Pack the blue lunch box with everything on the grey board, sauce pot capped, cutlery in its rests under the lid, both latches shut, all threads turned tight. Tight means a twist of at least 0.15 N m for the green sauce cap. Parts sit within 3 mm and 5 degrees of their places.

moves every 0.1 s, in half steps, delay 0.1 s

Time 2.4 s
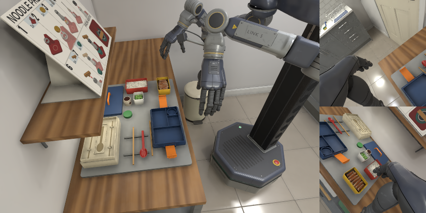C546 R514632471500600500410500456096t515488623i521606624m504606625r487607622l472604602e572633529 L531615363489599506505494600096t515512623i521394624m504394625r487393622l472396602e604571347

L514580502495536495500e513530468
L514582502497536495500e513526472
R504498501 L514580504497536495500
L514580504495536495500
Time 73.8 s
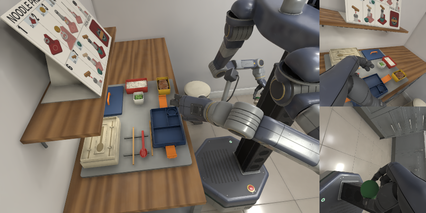C546 R658728480466586462587513452026t515518625i516572625m506545563r490543556l478542551e580668484 L522617364510560580599500488088t515505625i524402626m506402626r490460566l478461559e608607281

R502472591529480498500 L483576507496488501500e502510502
R498470591528478500500 L483576507496488501500
R490468590526478502500 L482576509496486501500
R486466589526478502500 L482576509496486499500
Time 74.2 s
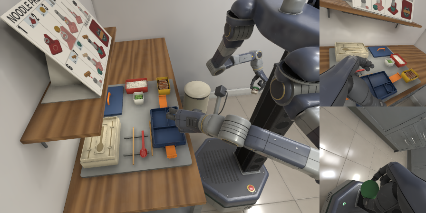C546 R658722501471593476593522471026t515518625i516572625m506545563r490543556l478542551e578666487 L517634366502562579600500497088t515505625i524402626m506402626r490460566l478461559e608610281

R480466588526476500500 L482576509496488499500
R474464585524476502500 L483574507496488501500e474506500
R469464582524476502500 L485566506496488501500
R465462581524474504500 L489552506496492499500
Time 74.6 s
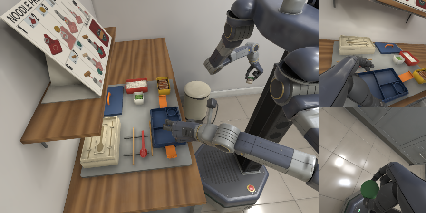C546 R653715520473596489596526492026t515518625i516572625m506545563r490543556l478542551e574665489 L513651368495563577600500506088t515505625i524402626m506402626r490460566l478461559e604612281

R459462579522474503500 L493530503
R454460576522474503500t503522495i502480495 L500510500498498500500
R448460573521472505500 L502500498
R445460568519472505500
